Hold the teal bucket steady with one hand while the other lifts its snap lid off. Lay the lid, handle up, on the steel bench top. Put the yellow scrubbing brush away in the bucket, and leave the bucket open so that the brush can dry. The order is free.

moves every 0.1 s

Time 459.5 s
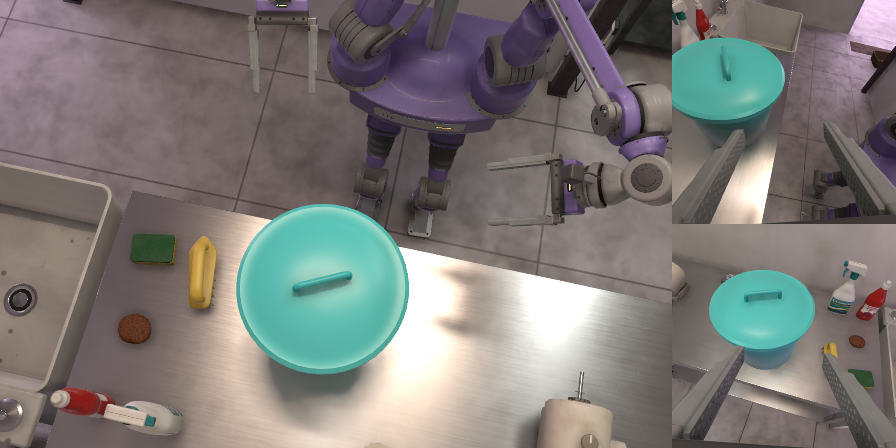C572 R477742387500564423400501501080e547747491 L562755347420559513500478598080e598739438

hold
R501504499 L497501499500500499500
R503509496499500500500 L492503497499499498492
R506520492498501500500 L484508492499498496500
R510532488496501500500 L474512488498497494493
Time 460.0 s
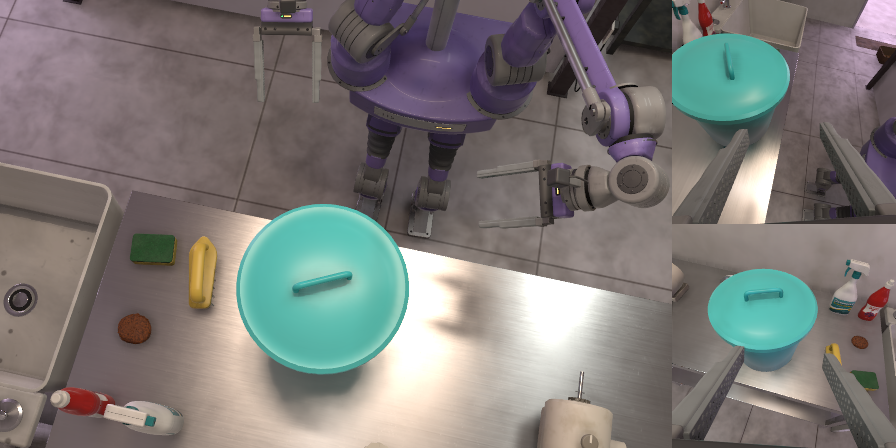C572 R479749385499563422400501502080e547748495 L557757345423563511497479598066e597739438

R512541485495501501500 L466515485497497491500
R514545483495501501500 L462517483496496490493
R514547482495501500500 L459518481496496490500
R515548482495502500500 L459518481497495489493
R515548482495502500500 L459518481497495489500
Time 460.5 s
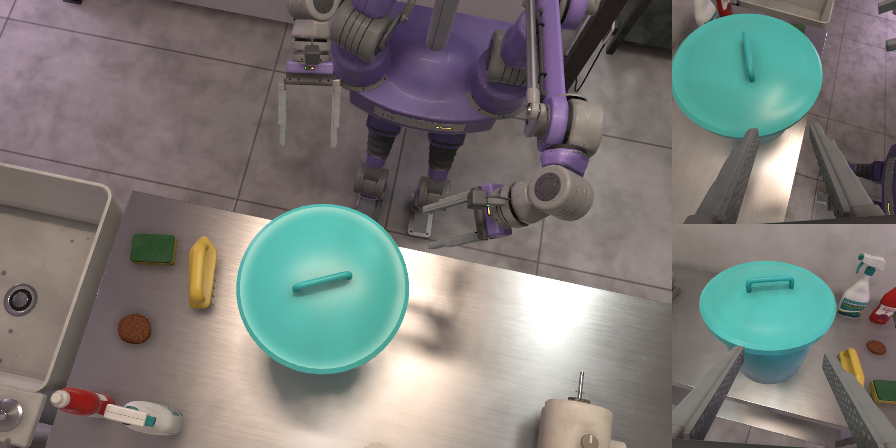C572 R487774375496555416400500505080e542754514 L536767335436577502487486598051e595741433

R515548483495501500500 L459518481496495489493
R514548482496501501500 L459518481496496490500
R514547481496501501500 L459517481496496490494
R513545481496501500500 L461517482496496490500
R511542481496501500500 L465515484497496491500
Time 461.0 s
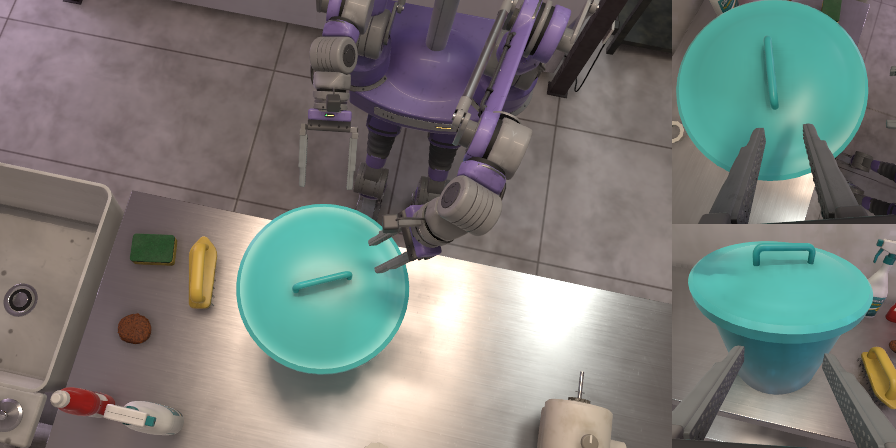C572 R494799365494547412400500507080e527753520 L514776325452588492478496597038e586746421

R508533484497501500500 L473511488497497493500
R504521488 L483508492498498496500
R501510493 L492504496499499498500
L498501499499499499497
L500500500500500500497
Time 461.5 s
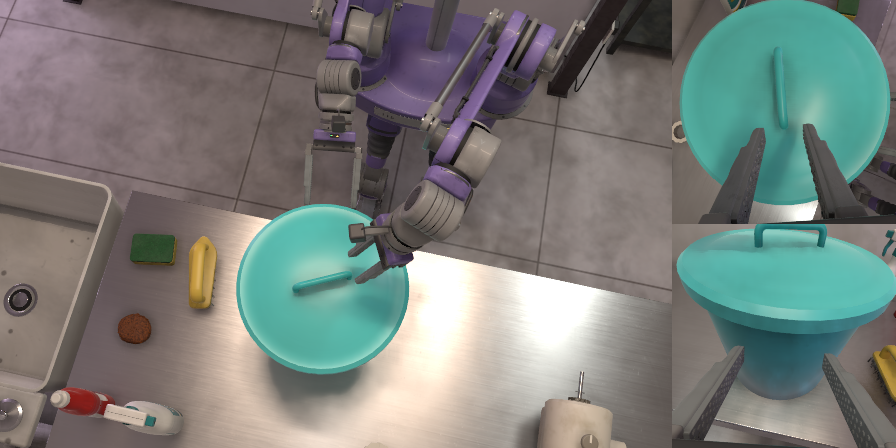C572 R496807360493545411400500508080e521747512 L507779322458590489475500597035e580750415

hold
R500501500 L500500500500500500500
hold
hold
L500500500
R500500498 L499503499
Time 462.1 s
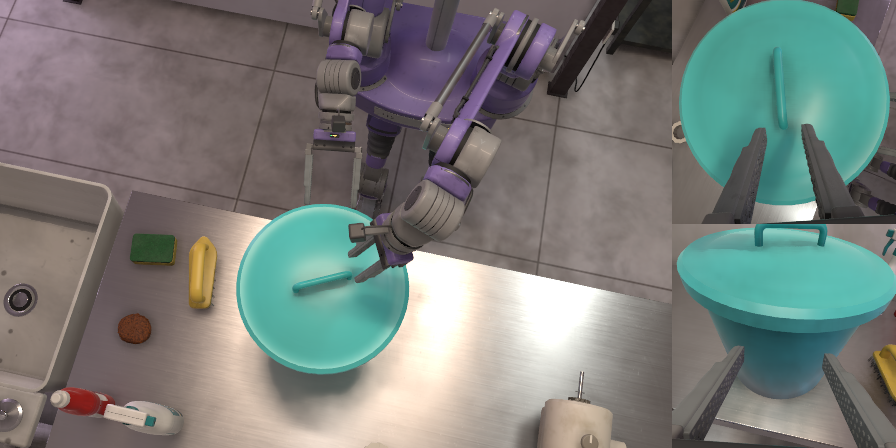C572 R496808361493545411400500507080e521747512 L507779322458590489475500597035e580750415

R500500495 L498508499500500500497
R500500491 L496514498
R499500488 L494518498
R499500486 L493520498
R499500487 L493520498
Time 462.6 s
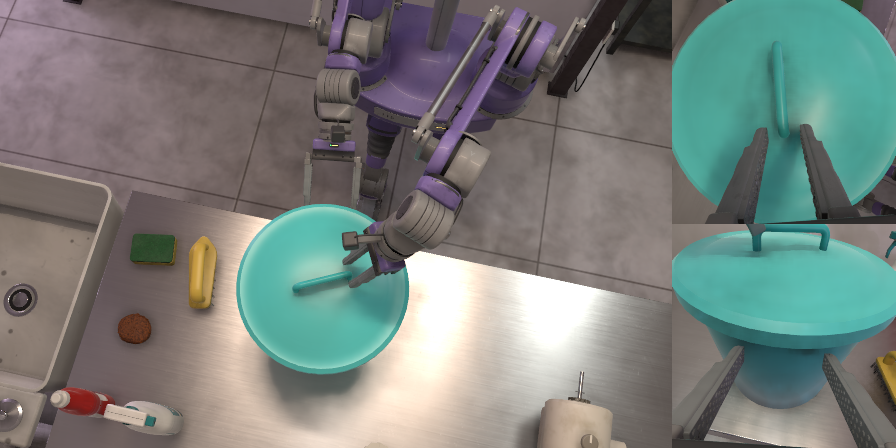C572 R495808355493545411400500507080e519744506 L504788321458590489475500597032e580749416

R499500490 L495516498
R499500494 L497510499
R500500497 L498504500
hold
hold
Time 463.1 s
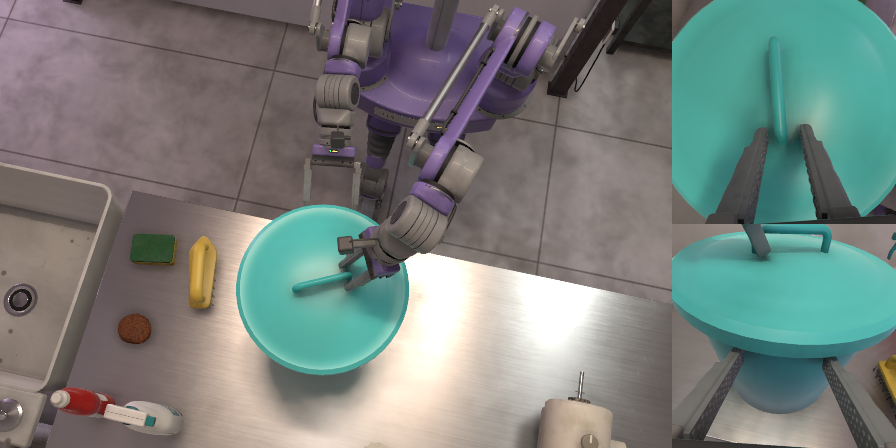C572 R495808353494545411400500507080e518743503 L503792321458590489475500597032e580749416

L500501500500499500468
hold
L500500500500500500500
hold
hold
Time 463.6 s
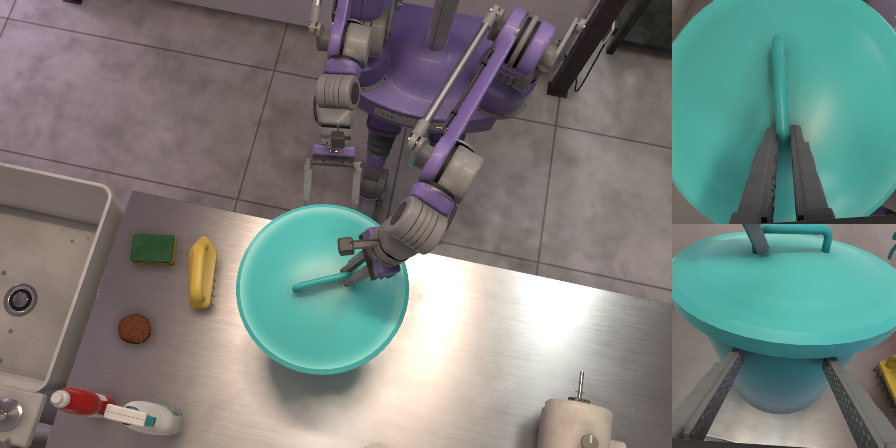C572 R495808353494545411400500507080e519743503 L503792320458590489474500597011e580749416

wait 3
R499500497
R499500495
L500499501501500500500
R498501495 L500498502502500500500
L500497503503500500500
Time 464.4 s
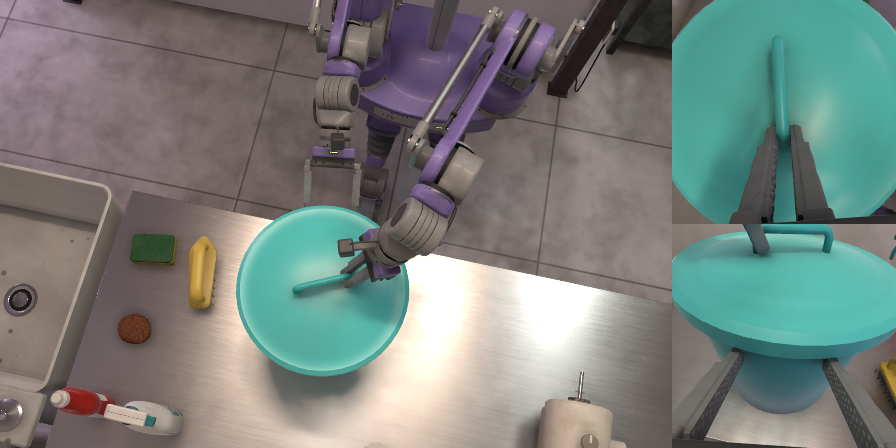C572 R496808352494545411400500507080e518743502 L503792320458590488474500597011e580750416

L500496504504500500500
R498502497 L500495505
L499495505505500500500
R498502497 L499495505
L500497502504501500500
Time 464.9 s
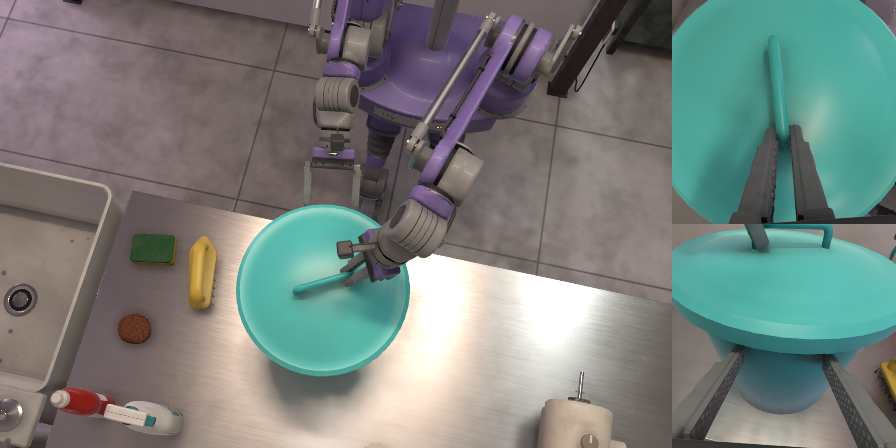C572 R495808351494545411400501507080e518742501 L503791320459591492474497596011e579751414

hold
hold
L500499503502501501500
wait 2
L499497501500501501500
L499495499498501501500
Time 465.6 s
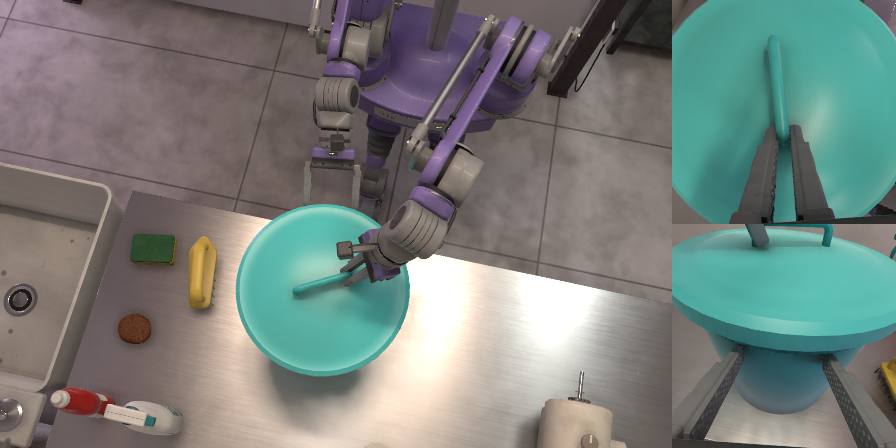C572 R495808351494545411400501507080e518742501 L503790320459591492474497597011e578751413

L499489498497501501500
R499501498 L501485497497500501500
L509483496498498500500
L520483496500497500500
L535488496500494501500
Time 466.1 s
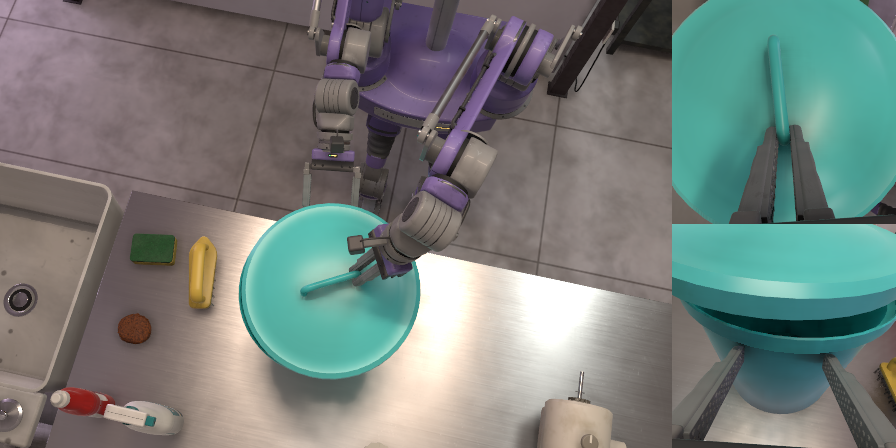C572 R495808351494545411400500507080e518742500 L507783318459590488472500596011e579751413

L547495495500492501500
L552497495500491500500
L552498495500491499500
R500500506 L552498495500491499500
R498500513501500500497 L552498495500491500500
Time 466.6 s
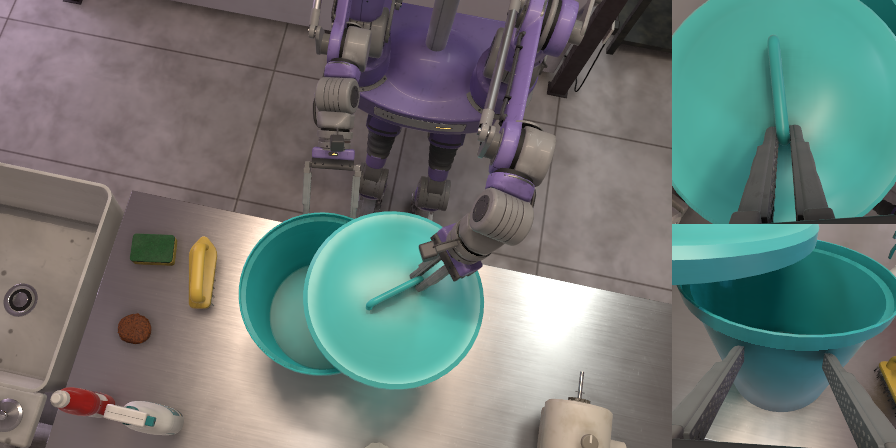C572 R495808352494546411400500507080e518742501 L537781315461590481456500590011e590744423

R487503519503500500500 L553497495500491500500
R474507520506500501495 L553498495500491500500
R461510510509500501500 L552498494500492500500
R452514499512500501496 L551499494500492500500
R448516493513499501500 L551501493500490499500
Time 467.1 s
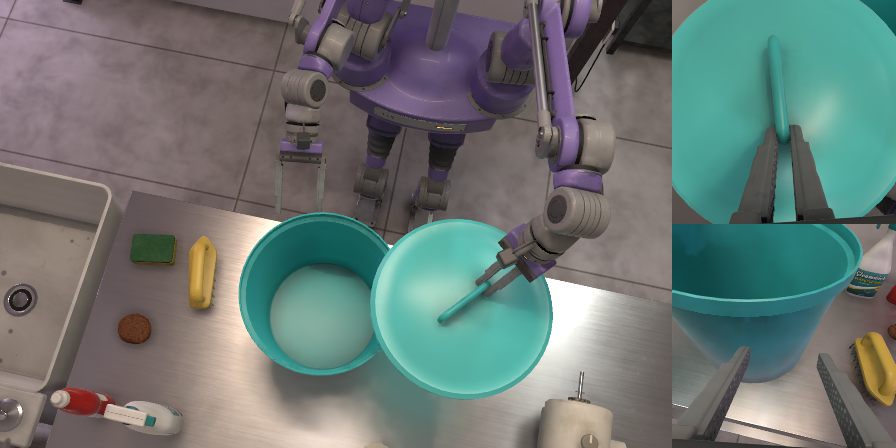C572 R477813357494558419400498506069e526742496 L566780313464590475442499581011e595742429

R448516492513499501497 L550505494500490499500
R449517491515500501500 L544517497500490500500
R450517489516500501497 L535531498499489500500
R451517485517500501500 L519542499500489499500
R452517483518500502500 L504548501500491499500
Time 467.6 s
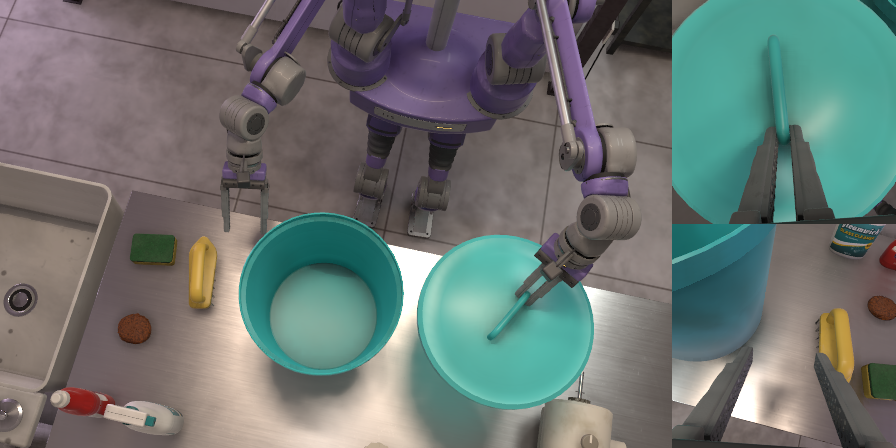C572 R450822351494579439400495504063e514738469 L583795311471590468427500568011e597740434

R454517482519500502500 L495550502500493500500
R455516482519500502500 L492550502500493500500
R460515482518499501500 L492551503500493500500
R466513484516499501497 L492551503500493500500
R476509488511500501500 L493550503500493500500
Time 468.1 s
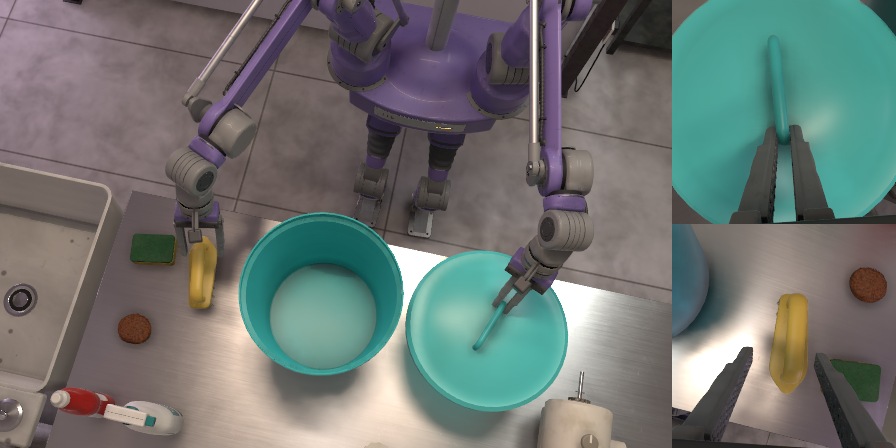C572 R428831341493594467400492500061e495745444 L579823312475590464418500557011e597740436

R486506493507500501500 L493549502500493500500
R494502497 L493549503500494500500
R498500499 L493547503500494500500
L495539502500495500500
L497530501500497500500
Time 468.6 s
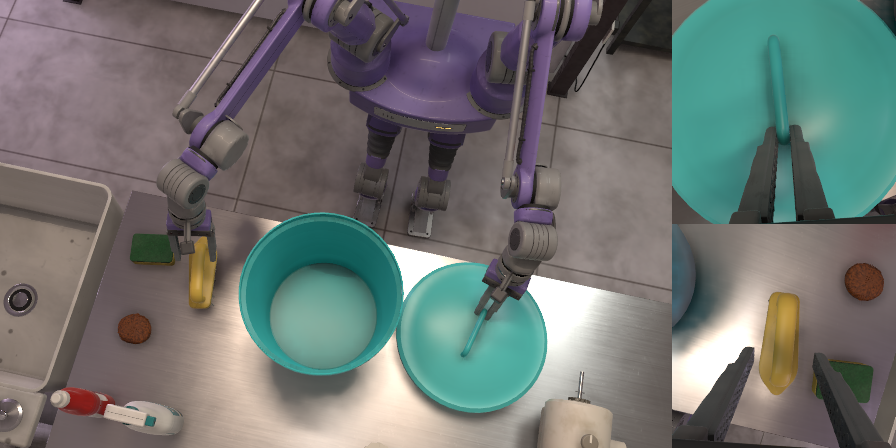C572 R426832340492595471400492500060e492748439 L576846313479590462413500549011e595742428

L498520501
L500512500
L500506500
hold
hold
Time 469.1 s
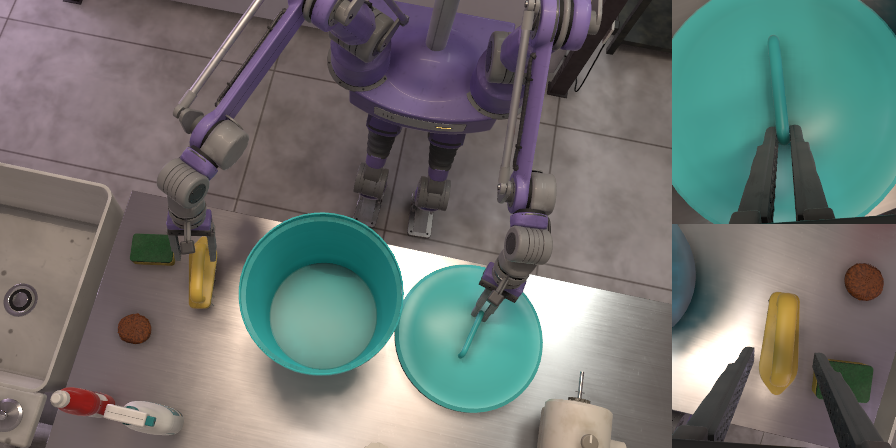C572 R426831340492595471400492500060e492748439 L576852314479590462412500548011e595744424

R500505498 L500501500499500500529
R499510496
R498518494
R498524492500500500497
R498527491
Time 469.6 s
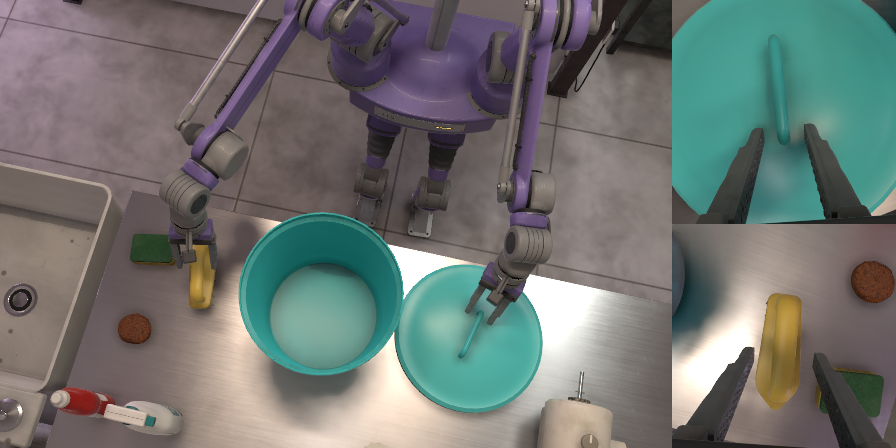C572 R425839338492595471400492500060e490750436 L576853314479590462412500548040e595744424

R497526491500501500500 L500498500
R498520493 L501494502
R499513495500500500460 L503487506
R500506498500500500460 L506475512
R500502500500500500460 L508464517
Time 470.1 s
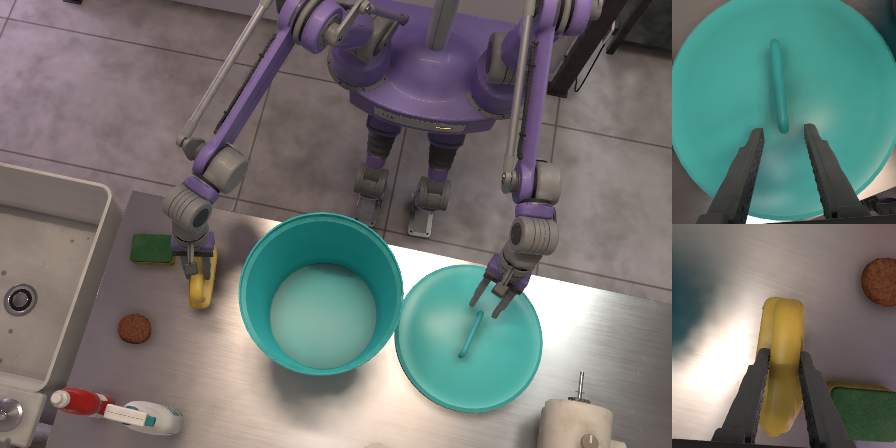C572 R424848334492595471400492501026e487754431 L577844317479590462412500548040e596742430

R500500501500500500472 L509458523
L510457527
L509459528
L507463526
L505473519
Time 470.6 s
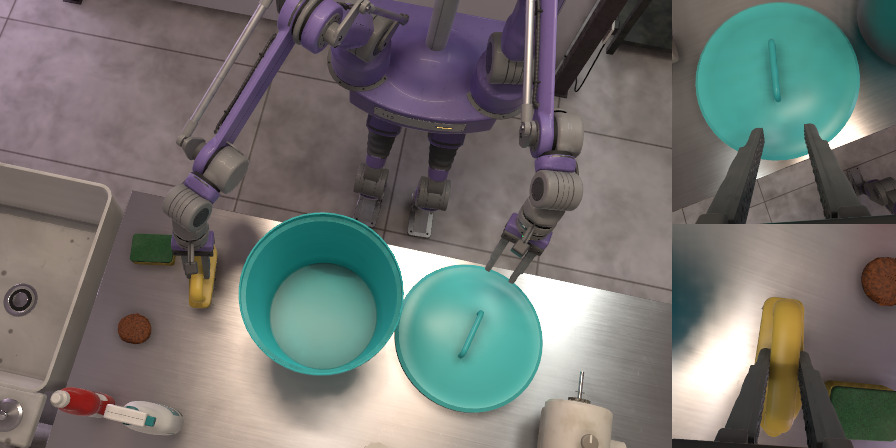C572 R424848335492595471400492501025e487754431 L582823331479590462412500548040e597738453

L503484511
L501493504
hold
hold
hold
R500494500
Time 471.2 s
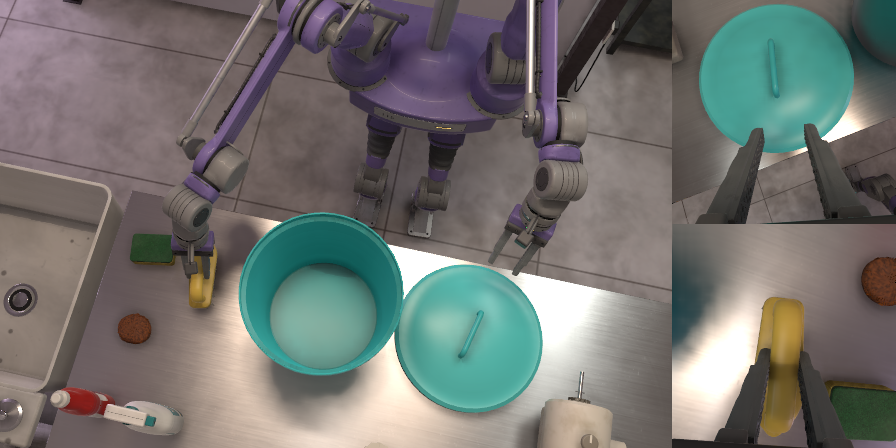C572 R424848335492595471400492501025e487754431 L582820333479590462412500548040e597738458

R500486500
R501473500
R501463500
R502455499499499500500
R504452498499498500500
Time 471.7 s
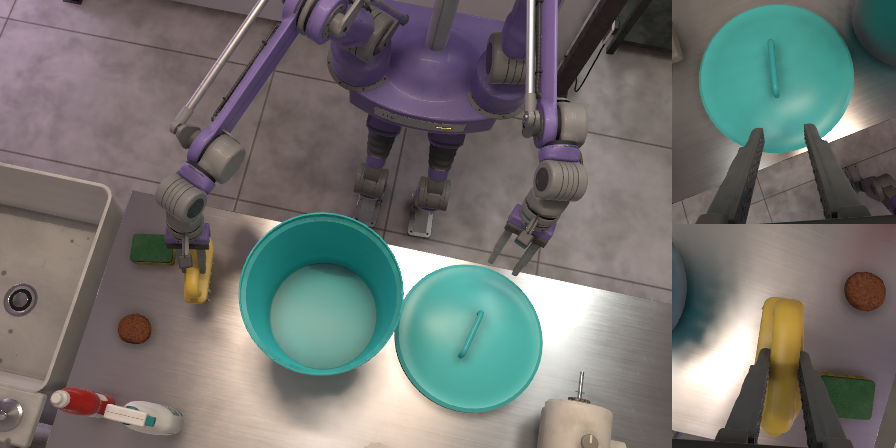C572 R425832334492595470400492500025e489751435 L582820333479590462412500548040e597738458

R505450498499498501500
R506449498499498501500
R507448498499498501500
R507448498499498501500
R507449498499498500500
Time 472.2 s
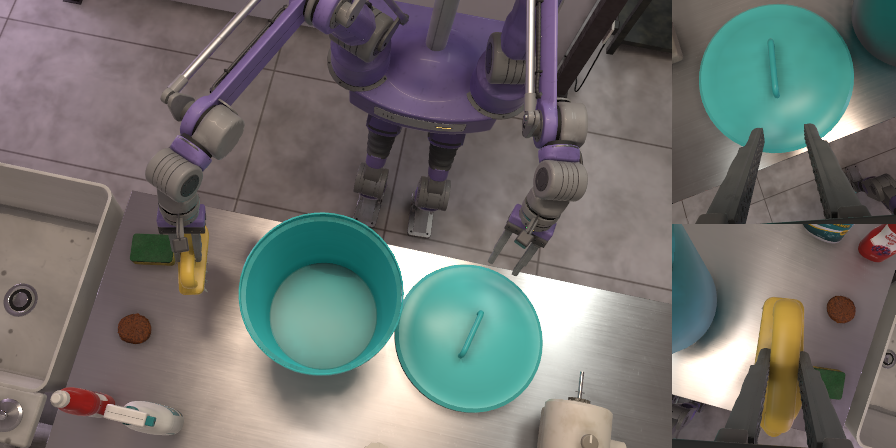C572 R428804333492595469401490496025e492748438 L582820333479590462412500548040e597738458

R508450497499498500500
R513451496498497501500
R520454494498495501500
R530461491498494501500
R538469489498493500500
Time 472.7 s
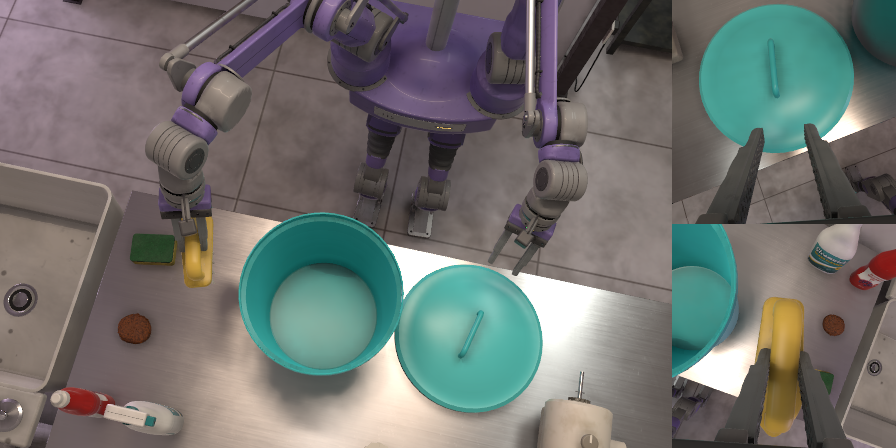C572 R435781331493594467401489490025e492750435 L582820333479590462412500548040e597738458

R545480487498492500500
R549490486498491500500
R550497486498491501500
R551501486498491501500
R551503486499490500500
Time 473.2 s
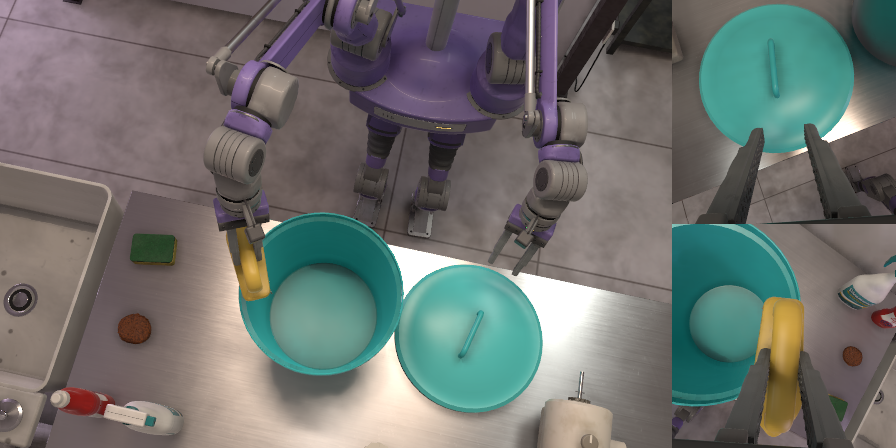C572 R463774323498593462404487474025e500747437 L582820333479590462412500548040e597738458

R550503486499491500500
R547503487498492500500
R541502489498493500500
R530501493499494500500 L500500501
R518501495
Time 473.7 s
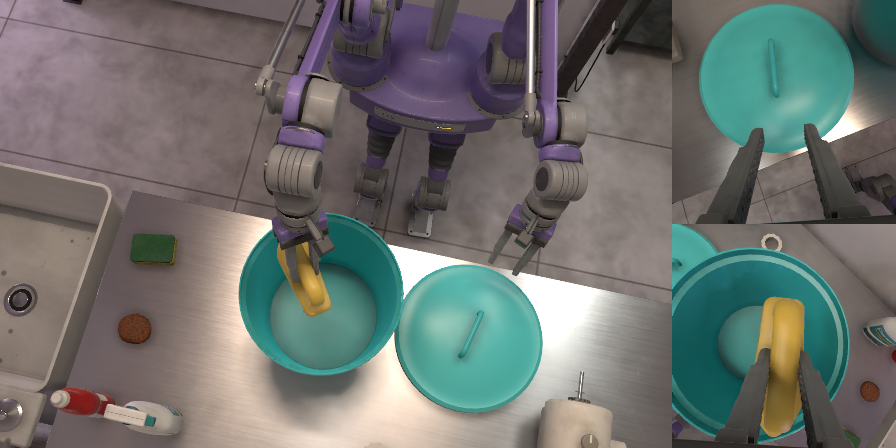C572 R486775317503592460409486461025e505746438 L583820333479590462412500548040e597738458

R508500497500498499500
hold
hold
R500500501
R500501500
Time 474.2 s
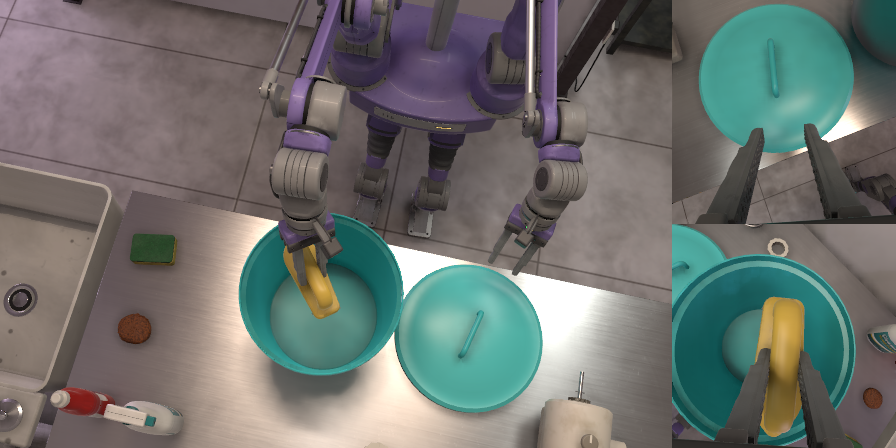C572 R489776316504592460410486459025e505746437 L582820333479590462412500548040e597738458

R501505499
R501511498501500500500
R502522496502500500500
R503533494503500500500
R504541493503500500500
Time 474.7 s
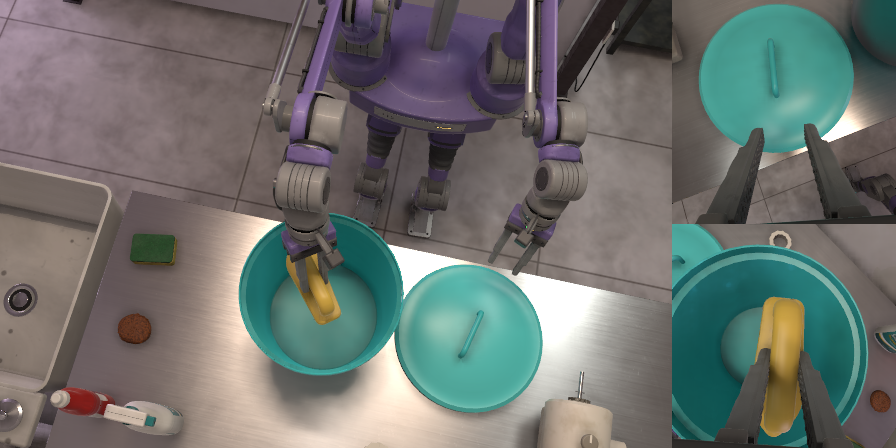C572 R489785315504593463410487459025e506746437 L582820333479590462412500548040e597738458

R505545492503500500500
R505547491504500499500
R505548491504500499500
R504548492503500500500
R503548494503500500500
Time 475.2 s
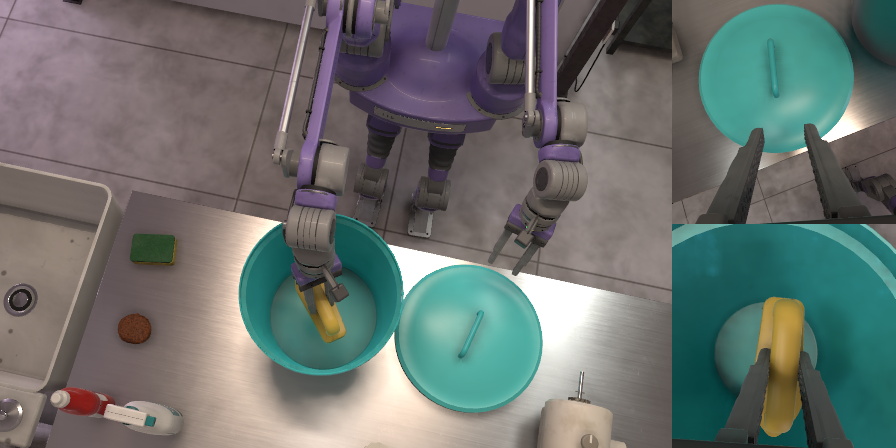C572 R492811310505595468410490458025e506749433 L582820333479590462412500548040e597738458

R502547496
R502547498
R501547499
R500546500501500500500
R500538500
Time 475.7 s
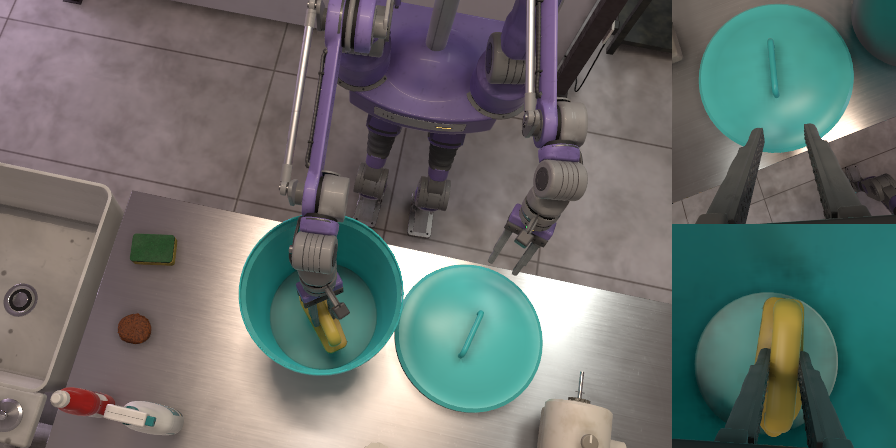C572 R493835309505595470410491458025e505752427 L582820333479590462412500548040e597738458

R500529500
R500520501
R500512501
R500505500
R500501500
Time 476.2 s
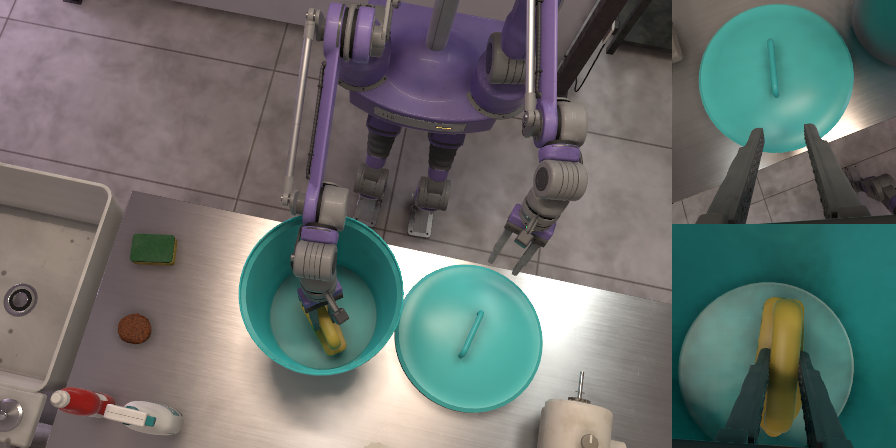C572 R493847309505595470410492458025e504754424 L582820333479590462412500548040e597738458

hold
hold
R500501500500500500530
hold
hold
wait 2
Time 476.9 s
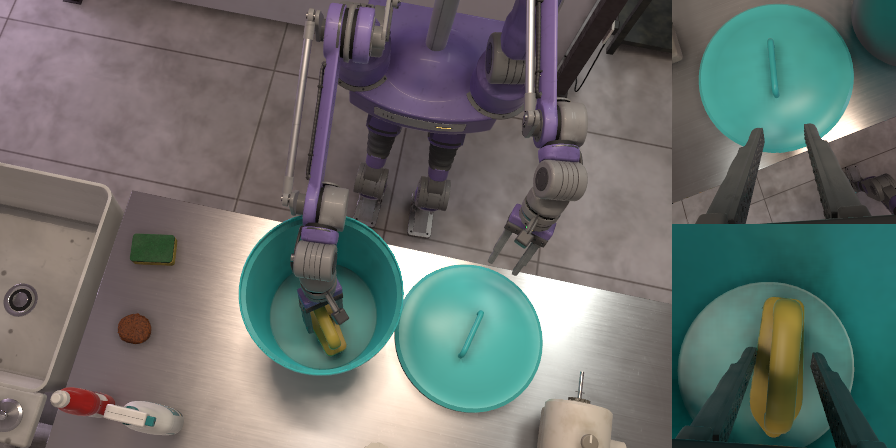C572 R493848309505595470410492458055e504754424 L582820333479590462412500548040e597738458

hold
R500496500
R500490501
R501479503
R501465505
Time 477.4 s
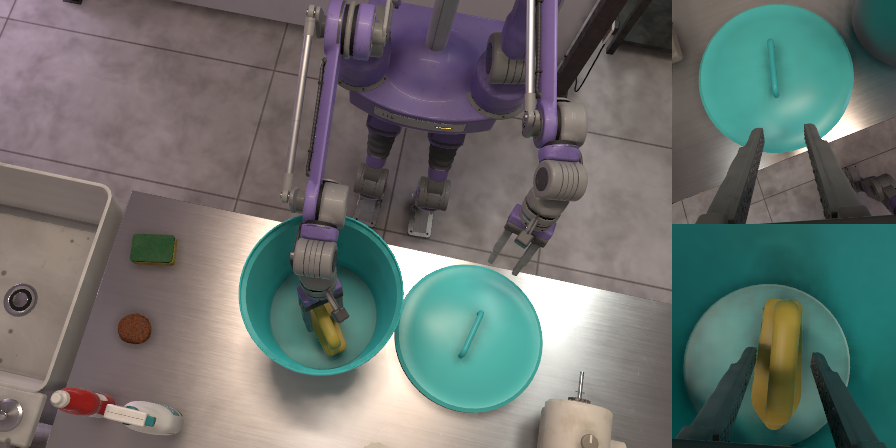C572 R493843309505595470410492458055e505753426 L582820333479590462412500548040e597738458

R501454506498500500500
R501449506497500500500
R501446506496500501500
R500446505496500501500
R500446505496500500500
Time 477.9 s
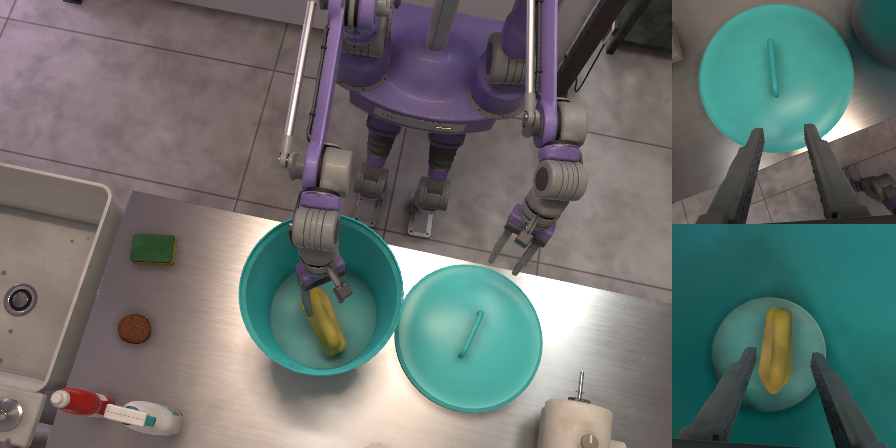C572 R493815313504594466410489458055e506746436 L582820333479590462412500548040e597738458

R500446505496500500500
R499447510496500501500
R496450517496500501500
R491456527497500500500
R487464536498500500500
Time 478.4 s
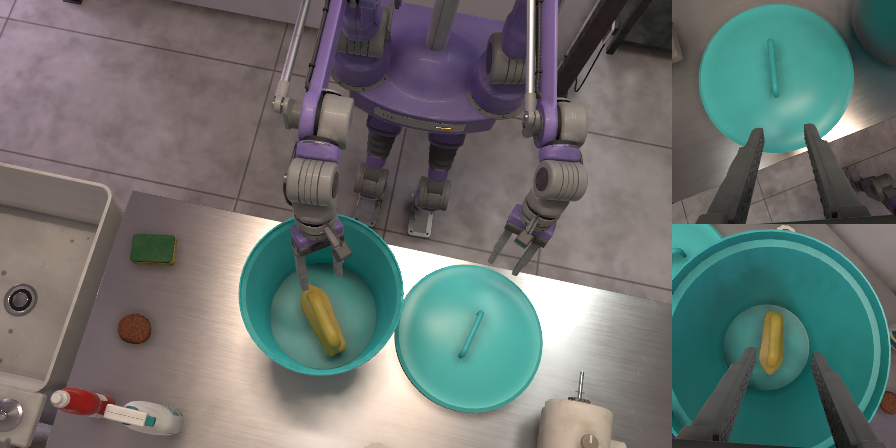C572 R491788321504591460410486459055e507742447 L582820333479590462412500548040e597738458

R484473540498500500500
R484482541
R486489536
R490493524
R495497513
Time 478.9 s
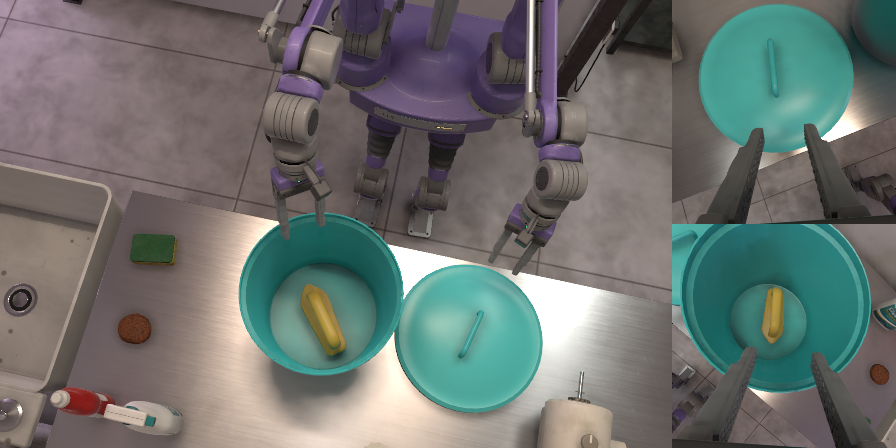C572 R484778340504591458410485459055e510738463 L582820333479590462412500548040e597738458

R498499504
hold
R500500500
hold
hold
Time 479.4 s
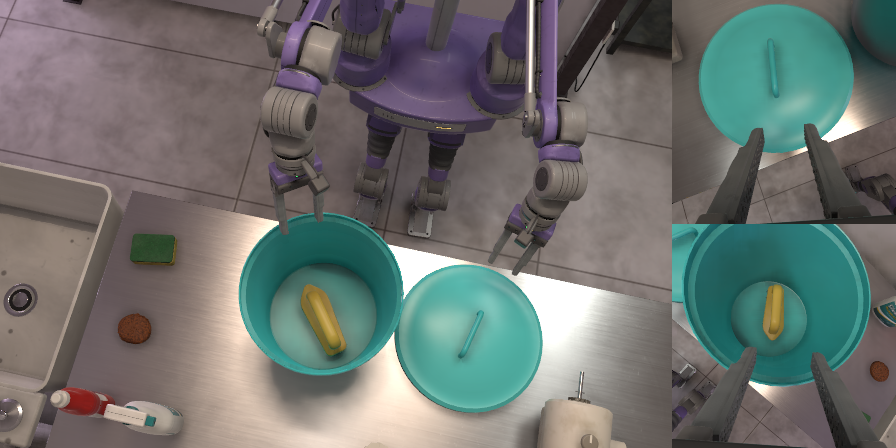C572 R483778341504591458410485459055e511738464 L582820333479590462412500548040e597738458

hold
hold
hold
hold
hold
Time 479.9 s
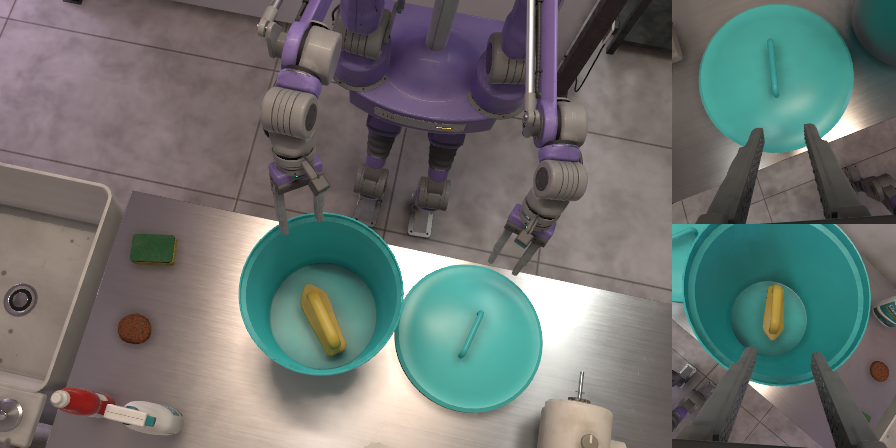C572 R484778341504591458410485459055e511738464 L582820333479590462412500548040e597738458

done
